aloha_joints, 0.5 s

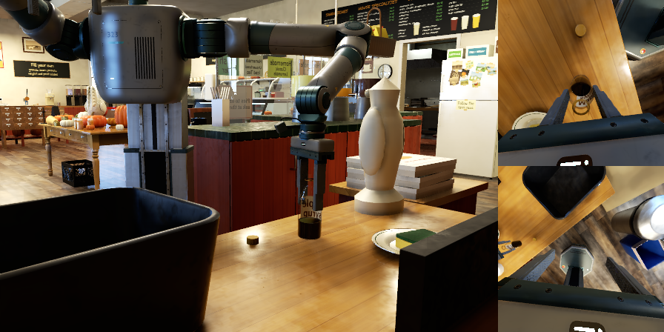R joints 118 15 -87 94 -62 98 -99, 523 5 1303, 0 0 -100, 0 -100 0, 128. L joints 84 89 -117 118 73 -61 -27, 366 539 852, 0 0 -100, -87 -50 0, 59. Torso joints 787. Camera 1407 470 1115, -98 -8 -16, -8 100 0
[1.458, 1.560, -2.036, 2.052, 1.276, -1.064, -0.477, 0.46, 2.062, 0.267, -1.520, 1.642, -1.081, 1.707, -1.719, 1.00, 0.787]

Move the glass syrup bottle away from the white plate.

[1.473, 1.597, -1.996, 2.165, 1.261, -1.141, -0.412, 0.38, 2.062, 0.268, -1.519, 1.645, -1.081, 1.707, -1.719, 1.00, 0.787]
